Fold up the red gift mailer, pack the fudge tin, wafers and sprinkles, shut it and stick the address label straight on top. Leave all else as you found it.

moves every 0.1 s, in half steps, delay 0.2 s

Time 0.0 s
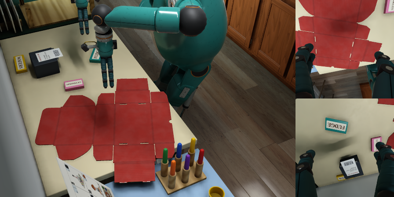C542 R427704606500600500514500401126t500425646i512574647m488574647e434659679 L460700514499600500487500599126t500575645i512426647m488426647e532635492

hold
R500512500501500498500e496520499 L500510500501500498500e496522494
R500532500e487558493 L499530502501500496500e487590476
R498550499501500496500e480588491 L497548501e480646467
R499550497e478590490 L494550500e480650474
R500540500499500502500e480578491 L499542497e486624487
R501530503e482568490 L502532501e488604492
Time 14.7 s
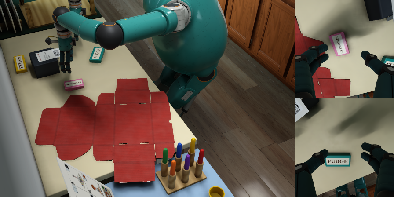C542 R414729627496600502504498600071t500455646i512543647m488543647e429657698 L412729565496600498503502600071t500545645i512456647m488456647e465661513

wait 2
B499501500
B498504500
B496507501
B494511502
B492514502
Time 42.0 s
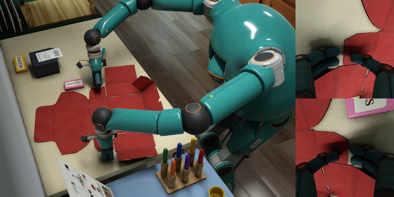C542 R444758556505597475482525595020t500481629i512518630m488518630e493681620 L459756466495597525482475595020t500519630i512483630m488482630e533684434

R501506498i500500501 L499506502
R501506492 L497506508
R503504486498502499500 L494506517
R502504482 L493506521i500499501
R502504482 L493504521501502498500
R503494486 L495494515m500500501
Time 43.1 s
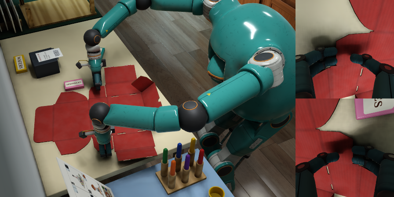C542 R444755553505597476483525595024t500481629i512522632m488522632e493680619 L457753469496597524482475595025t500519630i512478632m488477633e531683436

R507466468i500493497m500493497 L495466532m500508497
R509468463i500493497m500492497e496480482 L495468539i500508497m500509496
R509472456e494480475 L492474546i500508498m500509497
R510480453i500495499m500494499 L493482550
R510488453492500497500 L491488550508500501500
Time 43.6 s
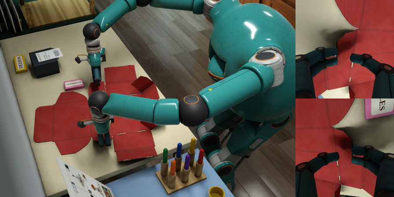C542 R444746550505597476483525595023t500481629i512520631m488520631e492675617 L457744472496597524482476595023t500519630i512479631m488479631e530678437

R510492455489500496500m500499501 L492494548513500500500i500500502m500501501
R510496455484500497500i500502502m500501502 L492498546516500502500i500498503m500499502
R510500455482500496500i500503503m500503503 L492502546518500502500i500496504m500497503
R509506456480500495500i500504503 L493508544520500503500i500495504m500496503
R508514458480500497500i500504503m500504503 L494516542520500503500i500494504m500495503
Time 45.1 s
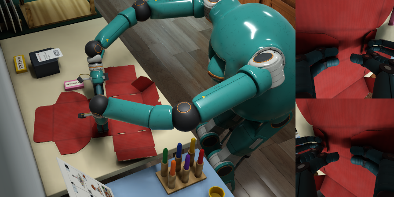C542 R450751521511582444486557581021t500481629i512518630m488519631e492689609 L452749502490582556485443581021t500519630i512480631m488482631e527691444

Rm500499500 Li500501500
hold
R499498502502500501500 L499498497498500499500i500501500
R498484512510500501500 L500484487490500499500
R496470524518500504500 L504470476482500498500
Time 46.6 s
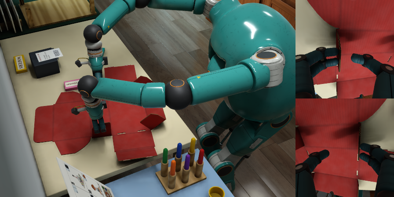C542 R449737532504598481483520597067t500457644i512541645m488541645e490670604 L453742485507598518481484597024t500521630i512480631m488480631e520677456

R566502487511500504500t500499500e503476497 L503520492t500494500m500505500
R564500486509500503500 L500506500498500499500i500505500m500505500
R563506488510500501500 Lt500496500i500505500m500505500
R561510489512500502500 Li500505500m500505500
R554518491509500503500 L500500500t500497500i500505500m500505500
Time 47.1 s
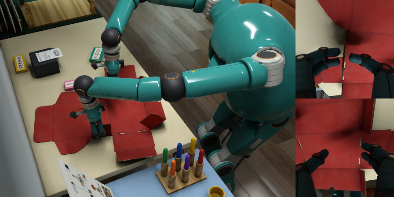C542 R465737530499600494482506598071t500455645i512544646m488544647e491663602 L453746482513599506481497598015t500516630i512484631m488484631e518679465

R545528492508500503500 Lt500497500i500505500m500505500
R529540495 Lt500496500i500505500m500505500
R512546496 Lt500496500i500506500m500505500
R503550499 Lt500495500m500505500
R500548500 Lt500500499i500501499m500501499
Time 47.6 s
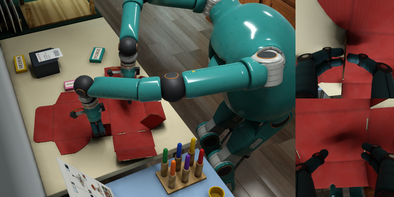C542 R479743528497600502482498598072t500455645i512544646m488544647e491663598 L453746482514599506481497598004t500512630i512491631m488491631e518679465

R500536500 Lt500496496i500504497m500504497
R500524500 Lt500491492i500508494m500507494
R500520500 Lt500488491i500510493m500509494
R500520500 Li500509494
R501522503m500499500 Lt500489493i500510495m500509495
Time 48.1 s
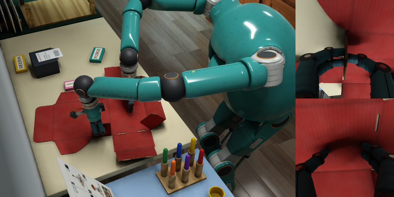C542 R479754528497600501482498598072t500455645i512544646m488545647e490669597 L453746482514599506481497598000t500510629i512494630m488494630e518679465

hold
Rt500498501m500497501
hold
L500500500499500502500
Rt500498501m500496502 L500496500499502510500
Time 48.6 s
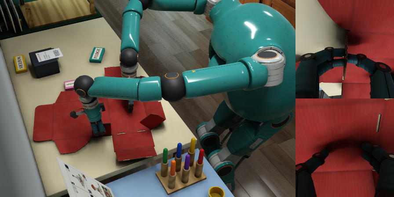C542 R479754527497600501482499598072t500456645i512544646m488546646e490670597 L453746482513599506481497598000t500509629i512494630m488494630e518679465

Rt500497501 L504494499497502520500
Ri500501501 L507492498495500528500
Rm500496501 L513490500495500532500
Rt500497500 L516488502494500534500
Rm500496501 L520488503494500536500
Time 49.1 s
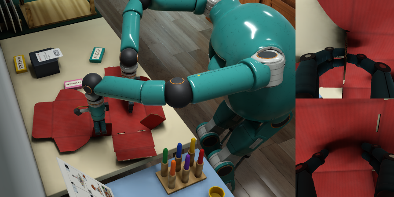C542 R479754527497600501482498598072t500456646i512544647m488545646e490670597 L454745482500600502482498598000t500509629i512494631m488494630e522675452

R499522502502500501500i500500499 L524490504494500536500
R499522502m500496501 L530492506494500534500
Rm500495501 L535496508495502532500
L539502509496502528500i500510493
L543510511497500522500
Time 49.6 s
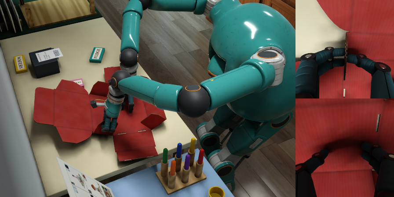C542 R479754527497600502482498598072t500455645i512544646m488545646e490670596 L459742482466594496483498598000t500509629i512494631m488494630e531668436

Ri500500501 L543518511497500514500e512502485
L539526509497502508500
L536532506
Rm500495501 L532538505
Rt500498501 L528542504499500497500
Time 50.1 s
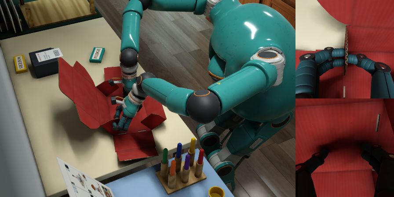C542 R479754527497600502482498598073t500455645i512544647m488545646e490670596 L468743485448585493483497599000t500509629i512494629m488494631e537667430

L520540503
L510530501
Rm500495501 Lt500490495m500510493
Ri500500499
hold
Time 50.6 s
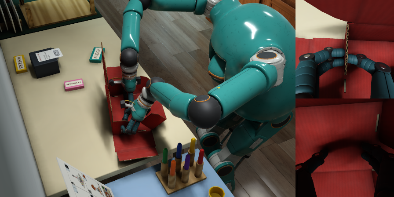C542 R479754527497600501482498598072t500455645i512544647m488544646e490670596 L475748486447584493483497599000t500509628i512493629m488494631e537671428

R499508502
R500474500m500494501e502476501
R499438497i500500501
R497414497t500501500m500501500 Lm500511492
R500412500500498500500t500502499m500504499
R499412504499494502500
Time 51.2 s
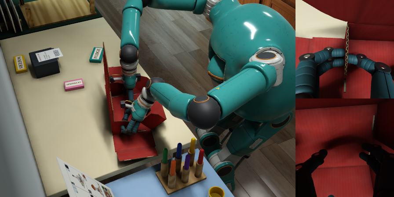C542 R479747527497600502482498598072t500453646i512544646m488539647e491665597 L475749486447585493484497599000t500509628i512493629m488494631e537671428

R499424510497490503500t500493500i500508500m500511500
R501452522494480506500t500484500i500516500m500518500
R501480532492470510500t500477500i500522500m500522500
R500498536492466512500t500478500i500523500m500523500e510490556
R500508536492468512500t500484499i500516499m500516499
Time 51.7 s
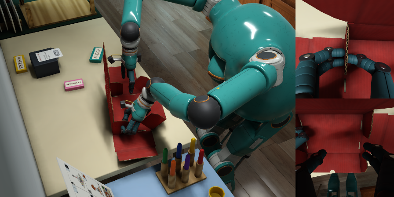C542 R479726530494600498474500596086t500448646i512551647m488550647e493655604 L475749486447585493484497599000t500509628i512493629m488494631e537671428

R500510536490468511500t500493500
R499510538490468509500t500498500 Lt500491496i500510496m500512491
R498508537492468512500
R500510536492468512500m500501500
R500508536490468511500
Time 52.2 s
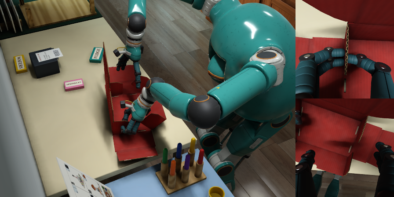C542 R479727540485598486444503583126t500425646i512573647m488573647e496654621 L475749486447585493484497599000t500509628i512493629m488494631e537671429

R500508536490468509500
R498510535492468512500
R498510535492468512500
R499510538490468511500
R500508536490468511500 Lm500512490
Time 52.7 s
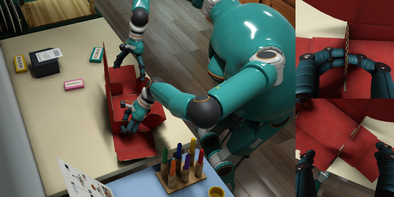C542 R479729549480594472421502562126t500425646i512574647m488574646e503657638 L475749486447585493484497599000t500509628i512493629m488494631e537671428

R498508535490468511500
R498510535490468509500
R498512535490466509500
R497516527488468511500
R497528514484470509500
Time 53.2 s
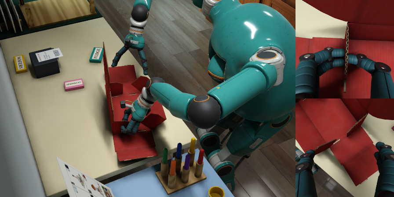C542 R480731558481589458407498537126t500425646i512574647m488574646e514660653 L475749486447585493484497599000t500509628i512493629m488494631e537671429

R497542501478472507500e512518515
R498554489475476504500
R496560480473478503500 Lm500513489
R496562475473480503500
R496552480478484503500
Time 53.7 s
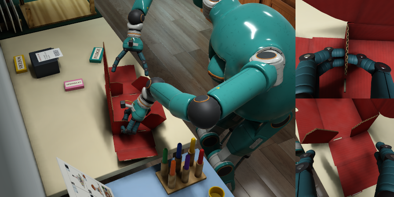C542 R480740561490578438401494509126t500425646i512574647m488574646e518665658 L475749486447584493484497599000t500509628i512494629m488494631e537671428

R499528491487490502500
R499506497
R499500497500500500500
hold
Lt500491497i500509497
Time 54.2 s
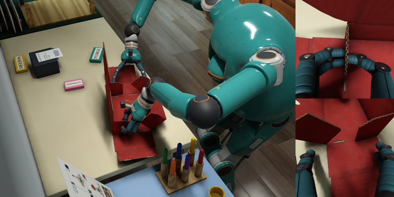C542 R480750557497567425400493498126t500425646i512574647m488574646e516677658 L475749486447585493484497599000t500509628i512494629m488494630e537671428

R500500500t500499500i500501500m500501500
Rt500493496i500508497m500507497
Rt500483490i500517491m500517491
Rt500477483i500524485m500523485
Rt500479484i500522485m500522485
Rt500487488i500514489m500514489
